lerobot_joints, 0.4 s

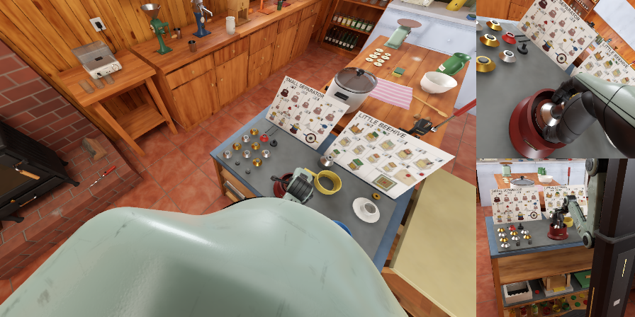R joints 10 -9 128 1 -82 -3, 493 -51 100, 1 -2 -100, 99 -12 1, 60, tips 19 16 148, 31 95 150, 8 94 150, -13 51 68. Torso joints 697. Base. Camera 89 34 852, 45 26 -85, 50 -87 0
{"j1.pos": 10.1, "j2.pos": -8.8, "j3.pos": 128.2, "j4.pos": 1.2, "j5.pos": -81.7, "j6.pos": -3.2, "grip.pos": 52, "thumb_x.pos": 19.5, "thumb_y.pos": 15.7, "thumb_z.pos": 148.3, "index_x.pos": 31.1, "index_y.pos": 94.9, "index_z.pos": 150.0, "middle_x.pos": 8.0, "middle_y.pos": 93.8, "middle_z.pos": 150.2, "ring_x.pos": -13.4, "ring_y.pos": 51.4, "ring_z.pos": 67.5, "t1.pos": 696.9, "forward.pos": 0.0, "left.pos": 0.0, "turn_left.pos": 0.0}

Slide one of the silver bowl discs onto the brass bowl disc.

{"j1.pos": 10.0, "j2.pos": -7.4, "j3.pos": 130.6, "j4.pos": 1.1, "j5.pos": -85.5, "j6.pos": -3.1, "grip.pos": 52, "thumb_x.pos": 19.5, "thumb_y.pos": 16.4, "thumb_z.pos": 148.4, "index_x.pos": 31.1, "index_y.pos": 95.2, "index_z.pos": 150.0, "middle_x.pos": 8.0, "middle_y.pos": 95.9, "middle_z.pos": 150.2, "ring_x.pos": -13.4, "ring_y.pos": 50.9, "ring_z.pos": 69.5, "t1.pos": 697.0, "forward.pos": -0.2, "left.pos": 0.0, "turn_left.pos": 0.0}
